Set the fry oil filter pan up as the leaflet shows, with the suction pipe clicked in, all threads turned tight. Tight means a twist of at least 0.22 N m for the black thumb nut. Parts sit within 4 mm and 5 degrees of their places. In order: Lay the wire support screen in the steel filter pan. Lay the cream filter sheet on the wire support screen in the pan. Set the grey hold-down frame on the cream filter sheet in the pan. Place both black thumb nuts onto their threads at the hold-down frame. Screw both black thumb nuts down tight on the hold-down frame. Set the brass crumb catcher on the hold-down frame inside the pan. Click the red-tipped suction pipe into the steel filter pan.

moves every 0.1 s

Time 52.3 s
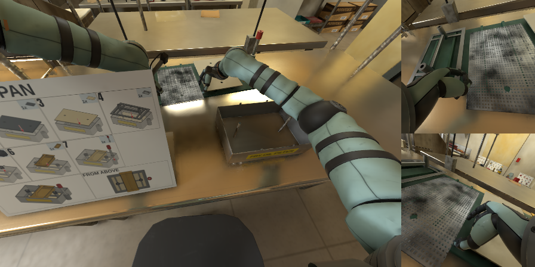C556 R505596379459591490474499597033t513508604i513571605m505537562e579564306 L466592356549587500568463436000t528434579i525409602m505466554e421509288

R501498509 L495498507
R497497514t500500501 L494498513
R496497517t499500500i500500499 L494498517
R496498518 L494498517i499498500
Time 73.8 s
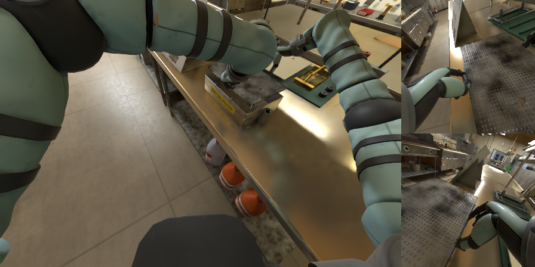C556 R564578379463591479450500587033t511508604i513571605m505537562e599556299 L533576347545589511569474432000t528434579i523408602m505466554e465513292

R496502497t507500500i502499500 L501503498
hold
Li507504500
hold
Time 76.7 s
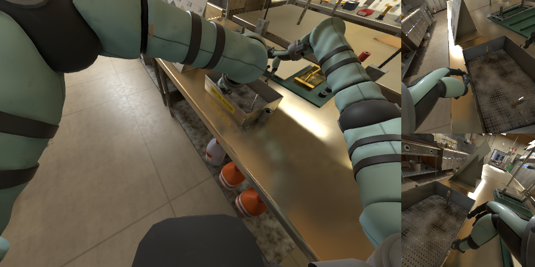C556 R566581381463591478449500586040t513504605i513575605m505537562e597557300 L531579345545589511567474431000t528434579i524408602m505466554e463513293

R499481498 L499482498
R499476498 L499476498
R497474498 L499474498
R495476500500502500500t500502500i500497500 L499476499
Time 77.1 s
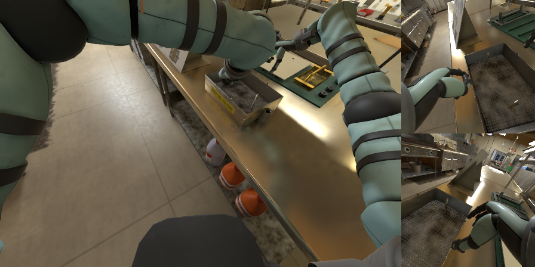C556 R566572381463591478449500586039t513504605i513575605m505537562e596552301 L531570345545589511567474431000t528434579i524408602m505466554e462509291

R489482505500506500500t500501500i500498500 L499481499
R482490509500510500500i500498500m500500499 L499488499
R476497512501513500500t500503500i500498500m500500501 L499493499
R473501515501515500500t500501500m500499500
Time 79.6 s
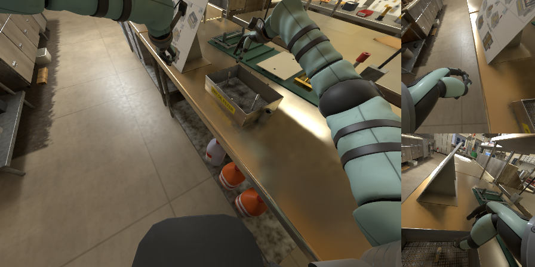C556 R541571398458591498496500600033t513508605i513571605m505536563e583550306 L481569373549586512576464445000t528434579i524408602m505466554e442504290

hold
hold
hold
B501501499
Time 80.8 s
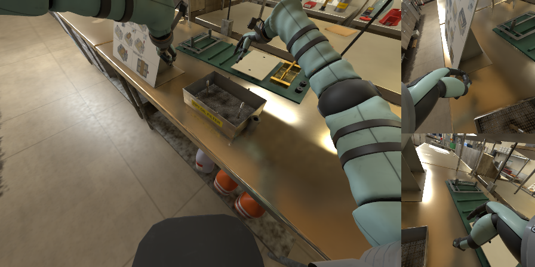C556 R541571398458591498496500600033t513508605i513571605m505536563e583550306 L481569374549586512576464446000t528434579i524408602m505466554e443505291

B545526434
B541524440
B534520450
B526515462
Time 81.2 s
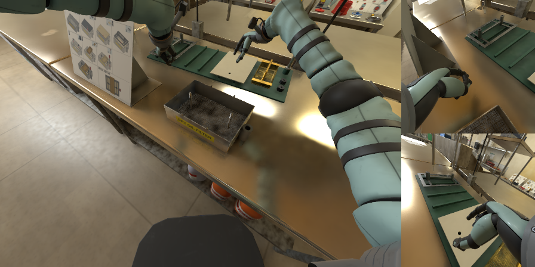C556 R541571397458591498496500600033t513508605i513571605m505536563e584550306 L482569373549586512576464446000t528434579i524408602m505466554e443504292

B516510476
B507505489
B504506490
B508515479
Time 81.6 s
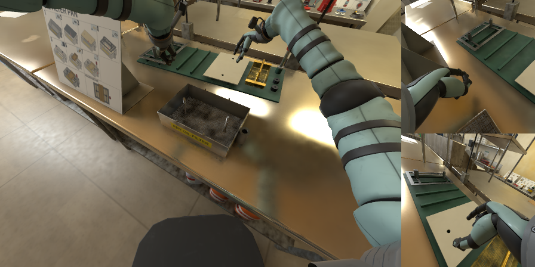C556 R541570397457590499496500600033t513508605i513571605m505536563e583550306 L481568373549586512576465445000t528434579i524408602m505466554e442504290

B515526465
B521534452
B526541442
B529546435
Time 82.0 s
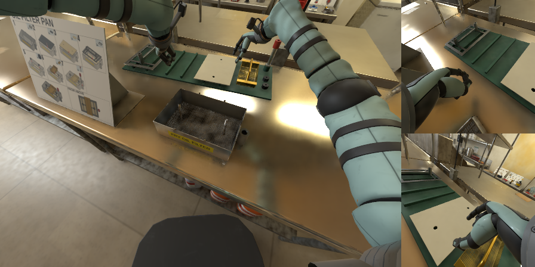C556 R540571398458591498496500600033t513508605i513571605m505536563e582550307 L481569374549586512576464446000t528434579i524408602m505466554e442505291

B531548431
B531548430
B529545434
B525541441
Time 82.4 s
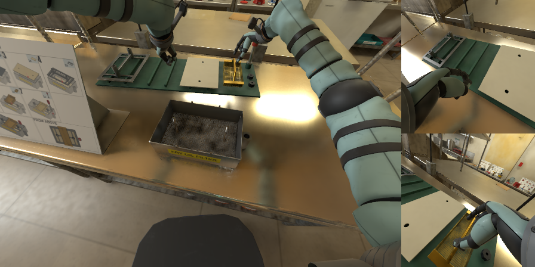C556 R541571398458591498496500600033t513508605i513571605m505536563e584550307 L482569374549586512576465446000t528434579i524408602m505466554e443504291

B521534452
B516526464
B509515478
hold
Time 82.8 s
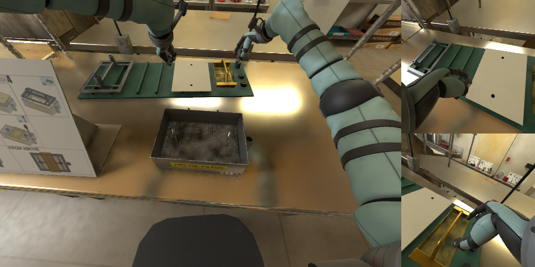C556 R541571397458591498496500600033t513508605i513571605m505536563e585550305 L482569373549586512576464446000t528434579i524408602m505466554e444504289

hold
hold
hold
hold
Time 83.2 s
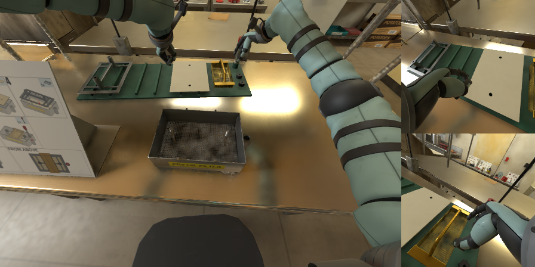C556 R541571398457590498496500600033t513508605i513571605m505536563e583550307 L481569374549586512576465445000t528434579i524408602m505466554e442504291

hold
hold
hold
hold
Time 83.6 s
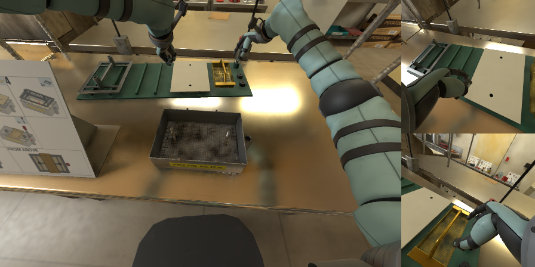C556 R541571398457591498496500600033t513508605i513571605m505536563e583550306 L481569373549586512576465446000t528434579i524408602m505466554e442504290

hold
R492502497 L497502501
R484506496 L495506504e497513507
R474511494 L492510507e494519510
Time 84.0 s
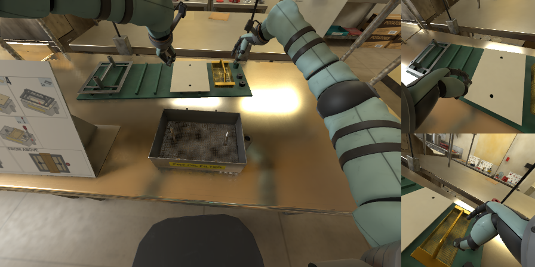C556 R538572397458591498496500600033t513508605i513571605m505536563e582551307 L480570375549586512576465446000t528434579i524408602m505466554e441506292

R466515492 L489515510500499500500e493525512
R462518491 L489518512e496526511
R462520492500499500500 L489519511501499499500e498523511
R470523493 L493522507
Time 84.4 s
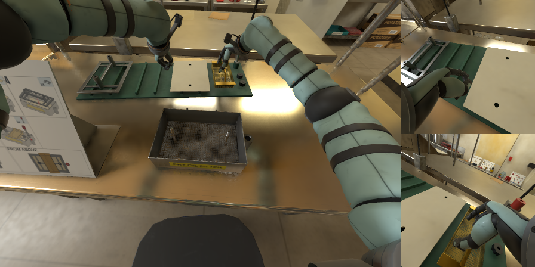C556 R522581394458591498495500600033t513508605i513571605m505536563e577556307 L476578380549586513577464447000t528434579i524408602m505466554e439515296

R480523494 L497523504
R490520496 L500520501
R496513498 L501514499
R499506498 L501506498
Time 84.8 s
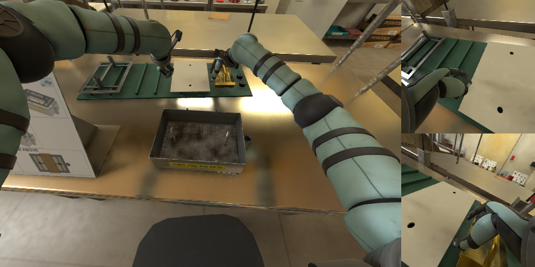C556 R516590393458591498495500600033t513508605i513571605m505536563e574560307 L475587382549586513577464446000t528434579i524408602m505466554e440521298

hold
hold
hold
R499502498 L500502499
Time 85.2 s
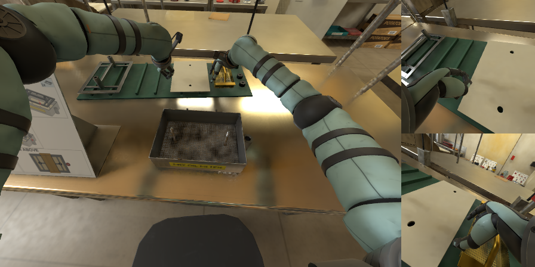C556 R516591393458591498495500600033t513508605i513571605m505536563e574561307 L476588382549586513577464446000t528434579i524408602m505466554e440521298

R498506499 L500506499500500501500
R499507499 L500508499
R499506498 L500507499
R499505498 L500505498
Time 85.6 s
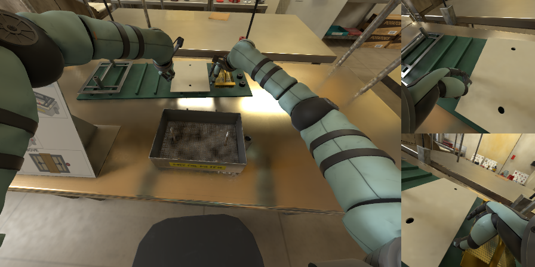C556 R516595393458591498495500600033t513508605i513571605m505536563e574563307 L476592382548587513577465446000t528434579i524408602m505466554e440523298

R499503498 L501503498
R497501497 L503501498
R496499497 L504500498
R497499496 L503499496
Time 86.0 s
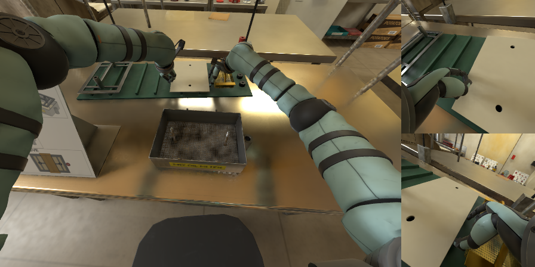C556 R515596393458591498495500600033t513508605i513571605m505536563e573563307 L477593382548587513577465447000t528434579i524408602m505466554e441524299

R497499495 L501498494
R497498491m500500499 L499498492
R497498488 L498498489i501503501
R496498486t501500500 L497498486
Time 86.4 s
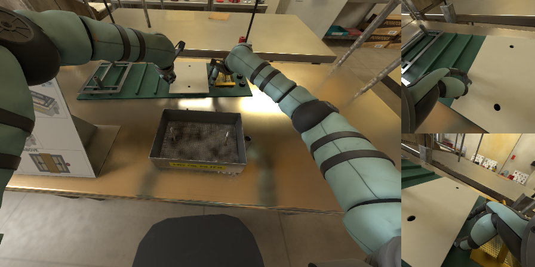C556 R514596390458591498495500600033t512508604i512571605m505537562e576564306 L477594379548587513577465447000t528434579i523405601m505466554e440521298

R495498485 L496498484i501504501
R495498485i501499500 L496498484
R495498485t502500500 L496499485i501504502
R497499486 L496498487
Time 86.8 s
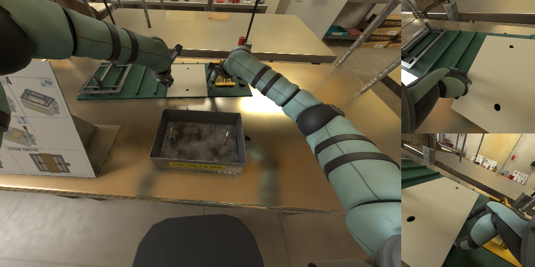C556 R512596384458591498495500600033t512508604i513571605m505537562e580566305 L475594373548586514577465447000t528434579i524406601m505466554e436516296

R498499488 L496498489i501505502e490501499
R500498494 L496499494
R503498500i500500501 L496499499i501504501
R503498507 L497498506
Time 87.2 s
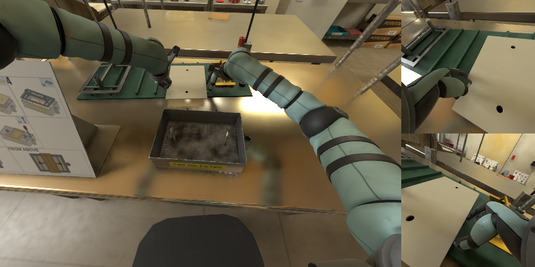C556 R512596382458591498495500600033t513508604i513570605m505537562e582567304 L473594371548586513577465447000t528434579i524410603m505466554e433515295

R501497513 L497498513i501500500
R500497517t499500500 L498498517i500498499
R500498518i500500499 L498498517i499497499
R499498515 L498497515
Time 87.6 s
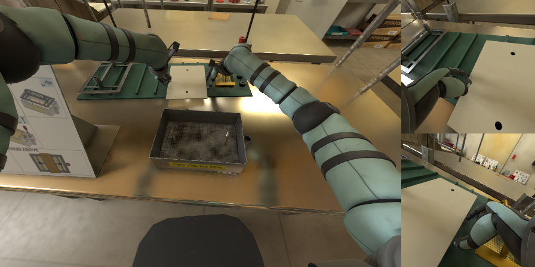C556 R512596390457590497495501600033t513508604i513570606m505537562e575565306 L472593378548587513577465447000t528434579i525409602m505466554e435521297

R499497511 L499497512
R500497505
L500498500
hold
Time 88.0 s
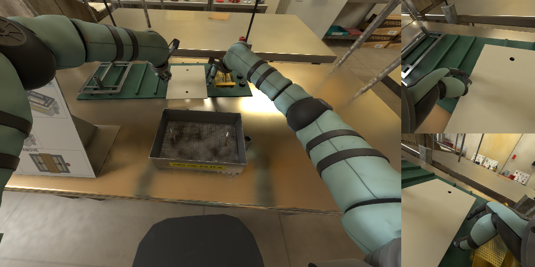C556 R512596393458591498495500600033t513508604i513571605m505537562e571563307 L472593382548587513577465447000t528434579i524408602m505466554e437524298

hold
hold
hold
R501499499 L499500498
R502500499 L499501498
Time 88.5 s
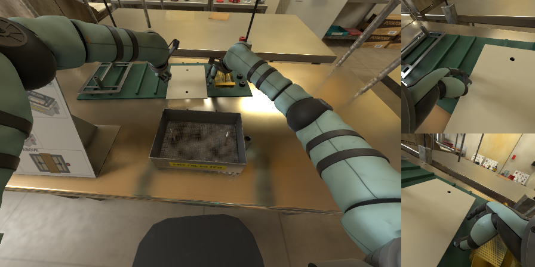C556 R513596393458591498495500600033t513508604i513571605m505537562e571563307 L472593382548586513577465447000t528434579i524408602m505466554e436524298

R500502498500500499500 L500502499
R498502498 L502503499
R496501498 L504502498
R495499498 L505499498
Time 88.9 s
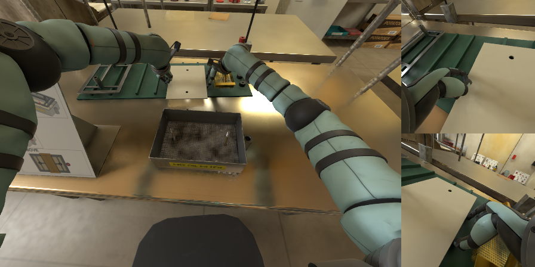C556 R512597393458591498495500600033t513508604i513571605m505537562e570564307 L473595382548587513577465447000t528434579i524407602m505466554e437526299

R495499498 L505499499
R496499498 L504499499
R497499498
L501499499500500499500
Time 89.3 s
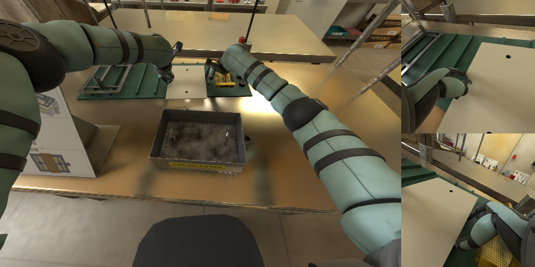C556 R510597393458591498495500600033t512508604i512571605m505537562e569563308 L475595382548587513577465447000t528434579i523406601m505466554e438526299

Li501503501
Rt501501500 L500499498
Rt502501500 Li501504502
Ri500500501
hold
R499498498 L501497499
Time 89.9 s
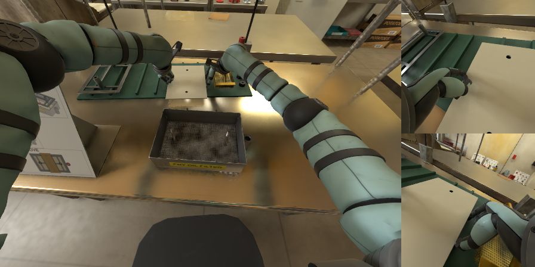C556 R510597393458591498495500600033t512508604i512571606m505537562e569563308 L474595382549586514577465447000t528434579i524406601m505466554e438526299

R499496498i501499500 L501495499
R499492498i501500500 L501491498
R499487498i501501500 L501488498
R499482497t501501500 L501483497i501505501
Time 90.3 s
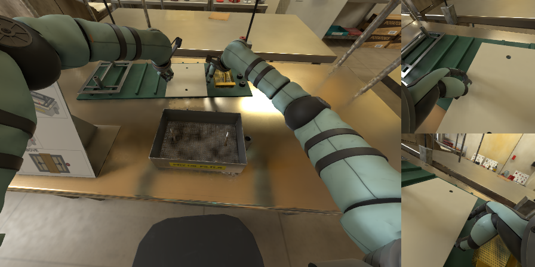C556 R510594393459591498495500600033t512508604i512571606m505537562e570562307 L475591382549586513577465447000t528434579i524406602m505466554e438524299

R499479497m500500499 L501479497
R497478495 L500478496i501505502
R496479493 L498480493i502505502
R495483489 L496483489e495486495
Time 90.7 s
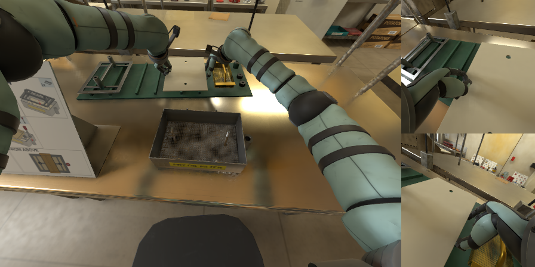C556 R510585392459591498495500600033t511509604i512572606m505537561e571559308 L474583380549586514577465447000t528434579i524407602m505466554e436520297

R492486485e506495500 L494486485
R490489481 L493489481
R489490477 L491491478
R488493474 L490493475
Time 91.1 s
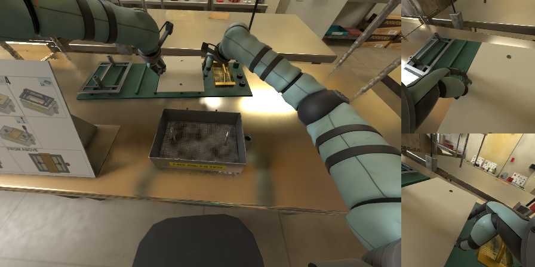C556 R506582385459591498496500600033t511509604i512572606m505537561e575557308 L470580373549586514577465447000t528434579i525408602m505466554e431511292

R486493474 L489492474i501505501
R486492473 L488492473
R485492470 L488492471i500505501
R484492469 L487491469
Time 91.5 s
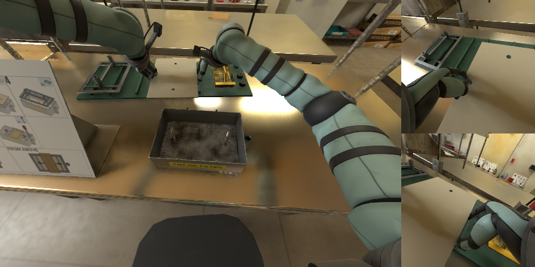C556 R500579372459591499496500600033t511509604i512572606m505537561e579557307 L464576360549586514577465447000t528434579i524409602m505466554e422503285

R484491468 L487491468
R484490467 L486491467i501504502
R483491466 L486491467
R483491465 L486491466e475496480
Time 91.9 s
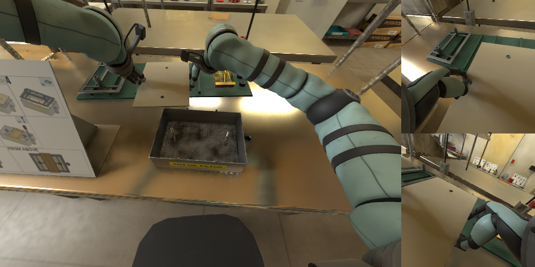C556 R493576358459591499496500600033t511509604i512572606m505537561e580556307 L457573346549586514577465447000t528434579i524408602m505466554e412497276

R483491466 L486491467e473499479
R484491470 L487491470e478500481
R487493474499500500500 L489493474e480504484
R491494481 L493495482e484506490
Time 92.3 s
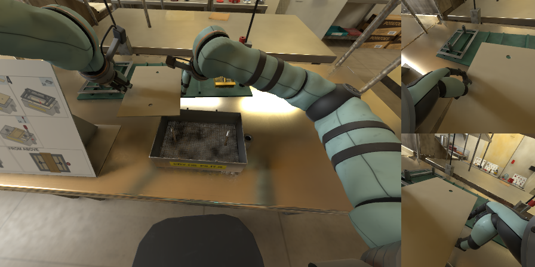C556 R488573346459591498496500600033t511509604i512572606m505537561e578553308 L452570335549586514577465447000t528434579i524408602m505466554e402497266

R494496487 L497496488e489506495
R497498493 L500497493
L502498497500501500500
hold
L502498499
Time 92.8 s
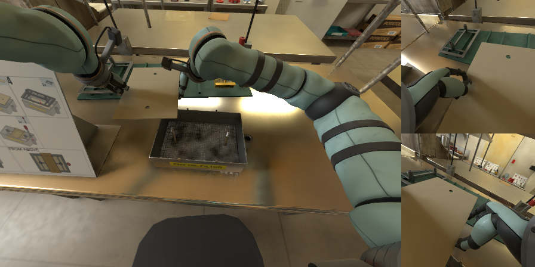C556 R486573344459591498496500600033t511509604i512572606m505537561e577553308 L451570333549586514577465447000t528434579i524408602m505466554e398498264

R499498498 B500501499
Li501504502 B498504493
B495511481
B493519468
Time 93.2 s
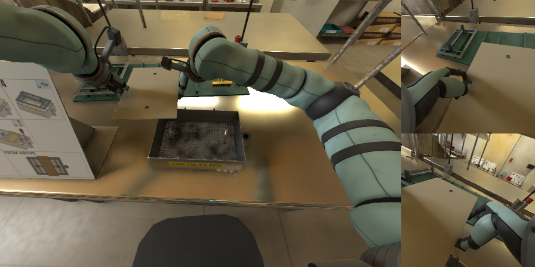C556 R486573344458591498496501600033t511509604i512572606m505537561e575552309 L450570333548586514577465447000t528434579i524406602m505466554e397498262

B490526456
B488532446
Li501506501 B486537437
B485541431
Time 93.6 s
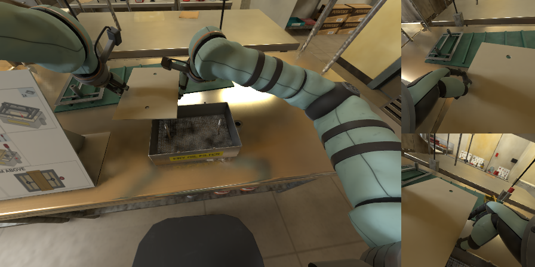C556 R486573344458591498496500600033t511509604i512572606m505537561e576553312 L450570333549586514577465447000t528434579i524407602m505466554e399498262

B485543428
B485544428
Li501505502 B485542429
Li501506502 B485539434
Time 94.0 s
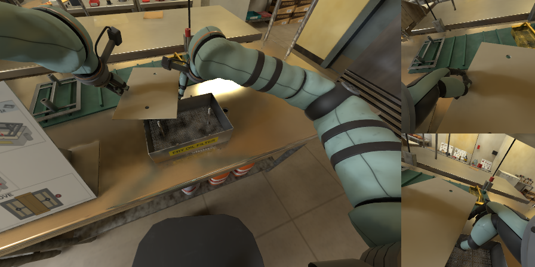C556 R486573344459591498496500600033t511509604i512572606m505537561e577553312 L451570333549586514577465447000t528434579i524408602m505466554e399498263

B487535442
Li501505502 B489530450
B491523461
B494515474
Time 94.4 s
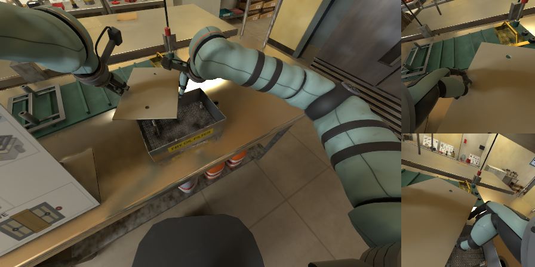C555 R486573345459591498496500600033t511509604i512572606m505537561e577553310 L451570333549586514577465447000t528434579i524408602m505466554e399498264

Li502505502 B497507488
B497503493
B492505485
Li501506502 B485510472
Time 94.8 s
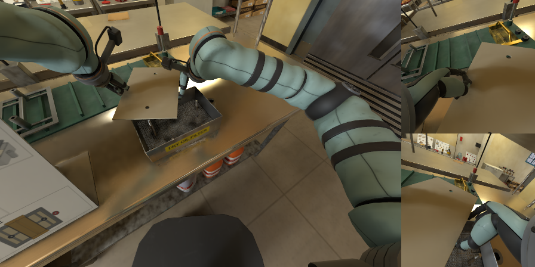C556 R486573344458591497496501600033t511509604i512572606m505537561e575552308 L450570332549586513577465447000t528434579i525407602m505466554e397498262

R498496494501500500500 B478515459
B473519448
B469523439
B465525433
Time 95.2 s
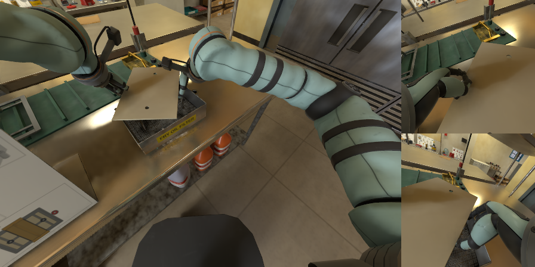C556 R486572344458591498496500600033t511509604i512572606m505537561e577552308 L450570333549586514577465447000t528434579i524408602m505466554e398498264

B463527429
B463528427
B464527430
B466525434
